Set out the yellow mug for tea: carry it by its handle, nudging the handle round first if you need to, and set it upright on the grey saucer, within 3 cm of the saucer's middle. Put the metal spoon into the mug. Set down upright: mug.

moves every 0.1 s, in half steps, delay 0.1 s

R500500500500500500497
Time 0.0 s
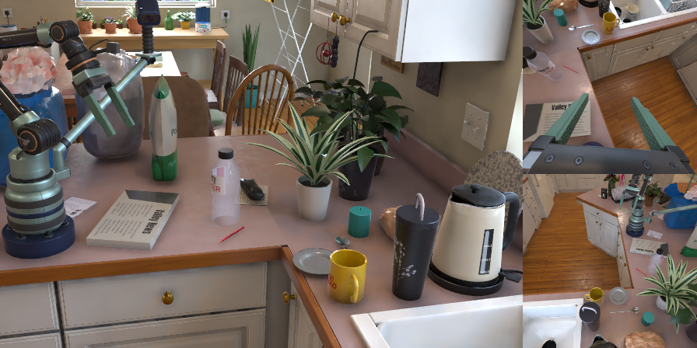C522 R426597554549585481474494404080

R511506495496492501500
R528516490488482500490
R549528483478468501500
R568538475469454502493
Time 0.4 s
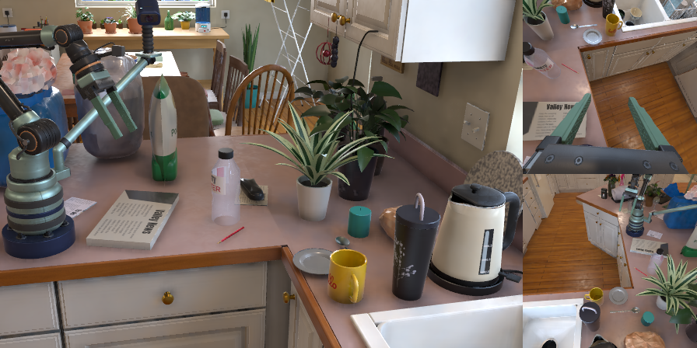C522 R430599553551584481483488402070

R579544471463448503500
R583546469461446505493
R585546470459444504500
R585546470457444502493
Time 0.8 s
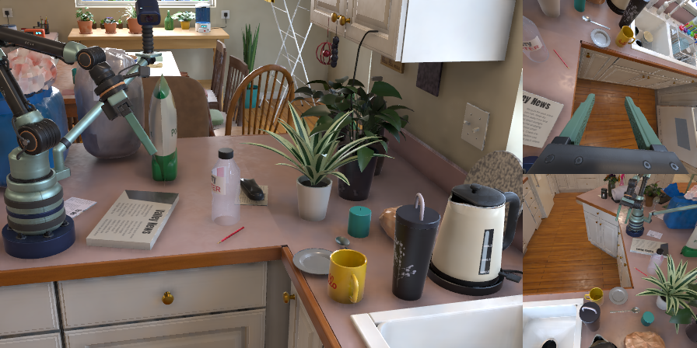C522 R449610546556580479525459412056

R585546470455446502500
R585546470455448504494
R585544470455448504500
R585546470453448505493
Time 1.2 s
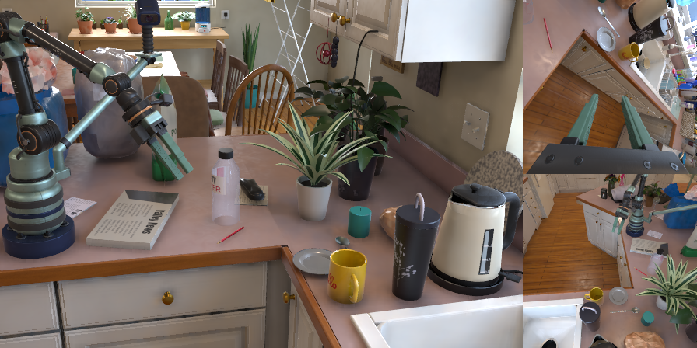C522 R465619541561576477552440439043

R585546470453450505500
R585544470453452505493
R585544470451452505500
R587546470449452505493
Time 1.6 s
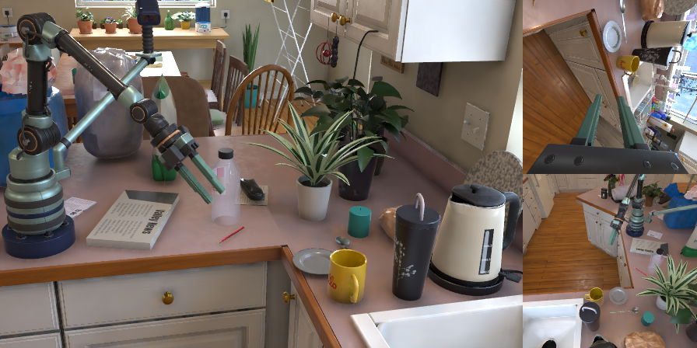C522 R482629534567570475569429484029

R587546470449454505500
R585544470449454507493
R585544470447456507500
R585546470447456507494
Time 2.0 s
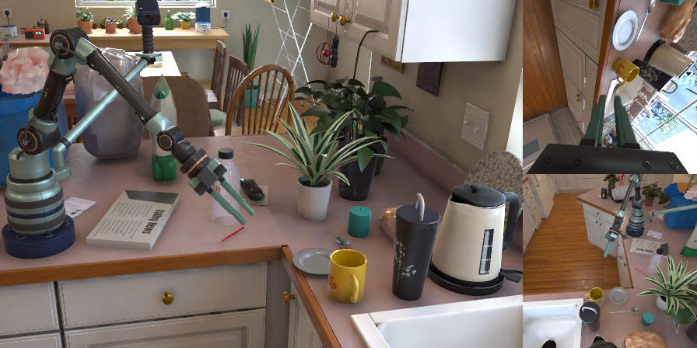C522 R502640527573563473568439540015

R585548470446458509500
R587550468446460509500
R591554469446460509500
R594560467444462508492
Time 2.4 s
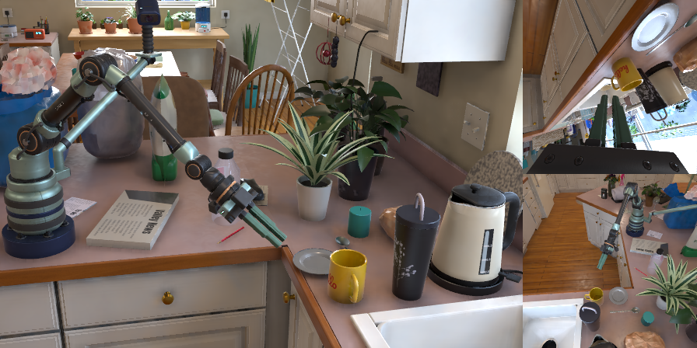C522 R521651521577558472554466577008

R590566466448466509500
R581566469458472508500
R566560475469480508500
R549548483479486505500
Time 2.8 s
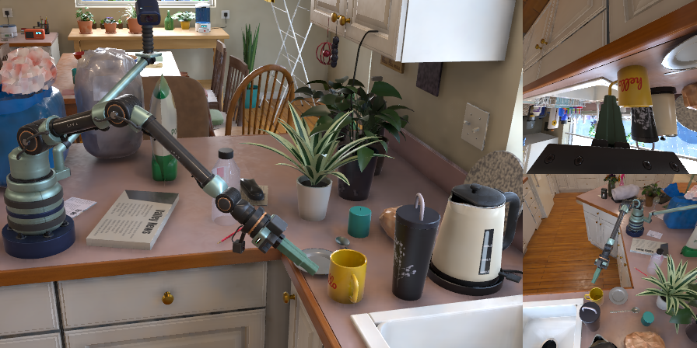C522 R538665515579554471537495593000

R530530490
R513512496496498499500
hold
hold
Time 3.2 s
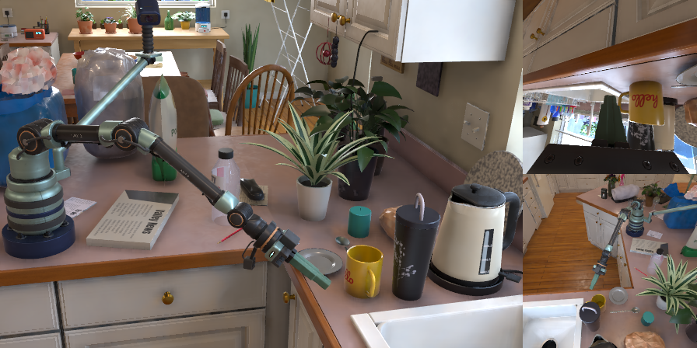C522 R541669514580553471534500594000

R506498513499498496515
R512496530497496492540
R518496545496492487534
R523494552494492483529
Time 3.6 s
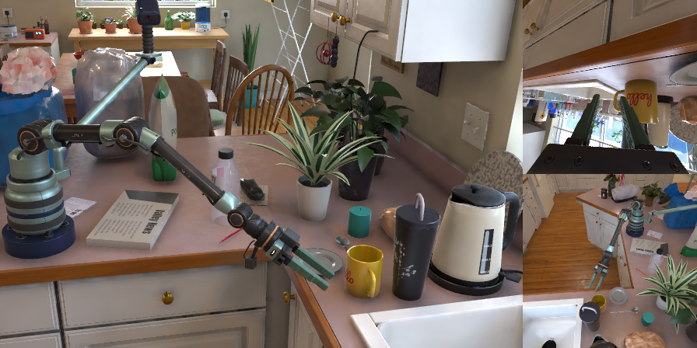C522 R543668519583548472531500595041

R524494558494490483500
R522494558494492483514
R517496549496492485500
R513498536497494490500
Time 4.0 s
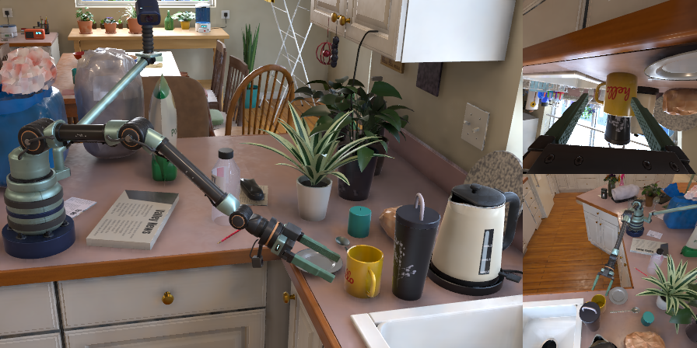C522 R548667530590537476525500597080

R509498521
hold
hold
hold
R512494502500500498500
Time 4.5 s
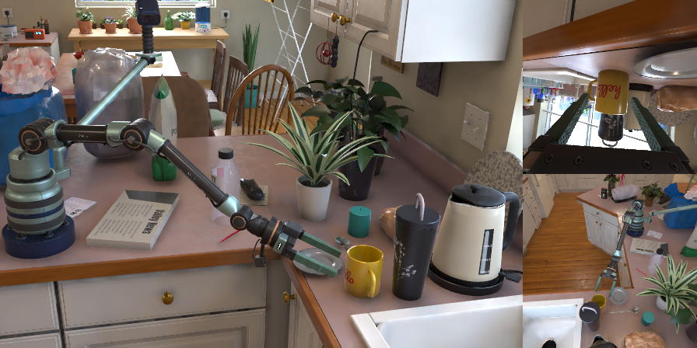C522 R549667533591535477524500597080

R524490501499500496500
R536488501499498494500
R540488500
R539492497
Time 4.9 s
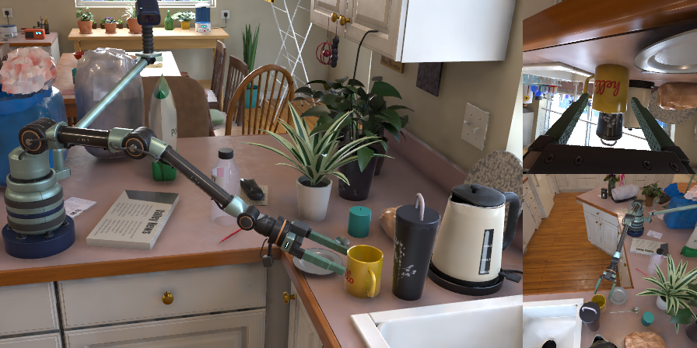C522 R556665533592532478523500597080

R527496498
R514498502498498498500
R507498507
R500500514
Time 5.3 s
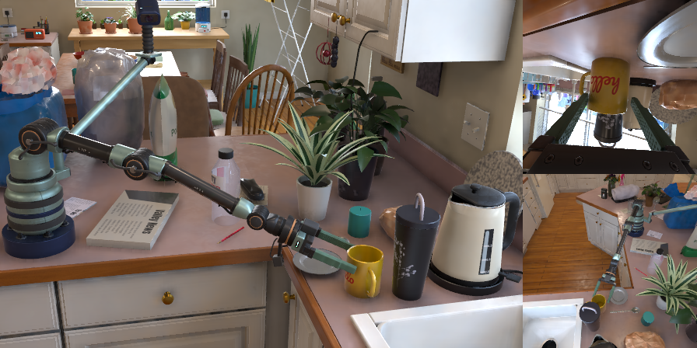C522 R559664533593531478523500597080

R493500521500498500500
R490498525500496500500
R492498525
R494500527500496500500
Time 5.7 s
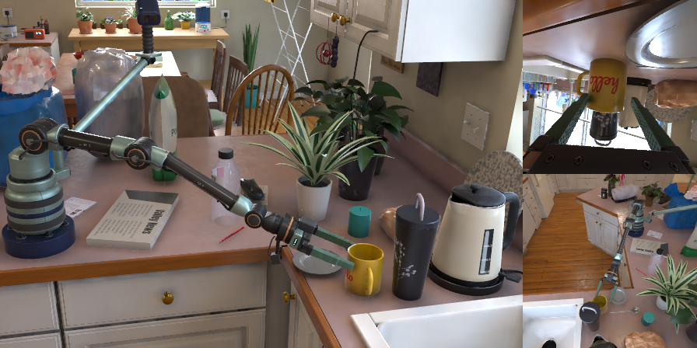C522 R558664537593531480521500598080

R494500525
R496500526500496500500
R501500524
R502500516
